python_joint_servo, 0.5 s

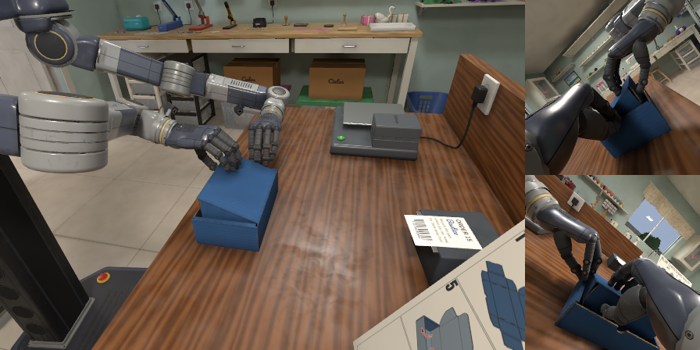R joints 0 81 -110 97 14 -100 115, 511 35 96, 53 -8 -85, 84 -12 53, 34, tips 15 23 125, 21 71 125, 4 72 125, -13 70 122, -28 70 110. L joints 23 65 -70 27 140 -93 -105, 568 84 75, -9 -67 -74, 11 73 -68, 0, tips 13 -40 124, 20 -48 125, 4 -51 124, -13 -51 122, -26 -52 107. Torso joints 482. Base. Camera 650 -549 448, -9 84 -54, 100 7 -4
right.servo_j([-0.002, 1.413, -1.924, 1.698, 0.245, -1.752, 2.001])
right.gripper.move(0.034)
right.move_thumb(0.015, 0.023, 0.125)
right.move_index(0.021, 0.071, 0.125)
right.move_middle(0.004, 0.072, 0.125)
right.move_ring(-0.013, 0.070, 0.122)
right.move_little(-0.028, 0.070, 0.110)
left.servo_j([0.405, 1.143, -1.229, 0.469, 2.450, -1.621, -1.830])
left.gripper.move(0.000)
left.move_thumb(0.013, -0.040, 0.124)
left.move_index(0.020, -0.048, 0.125)
left.move_middle(0.004, -0.051, 0.124)
left.move_ring(-0.013, -0.051, 0.122)
left.move_little(-0.026, -0.052, 0.107)
torso.move(0.482)
base.move(0.000, 0.000, 0.000)

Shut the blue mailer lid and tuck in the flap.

right.servo_j([0.089, 1.453, -1.712, 1.660, 0.571, -1.616, 1.777])
right.gripper.move(0.044)
right.move_thumb(0.015, 0.019, 0.124)
right.move_index(0.021, 0.076, 0.125)
right.move_middle(0.004, 0.077, 0.125)
right.move_ring(-0.013, 0.075, 0.122)
right.move_little(-0.028, 0.074, 0.110)
left.servo_j([0.390, 1.138, -1.233, 0.448, 2.443, -1.620, -1.839])
left.move_thumb(0.015, -0.044, 0.123)
left.move_index(0.021, -0.044, 0.123)
left.move_middle(0.004, -0.049, 0.124)
left.move_little(-0.025, -0.053, 0.107)
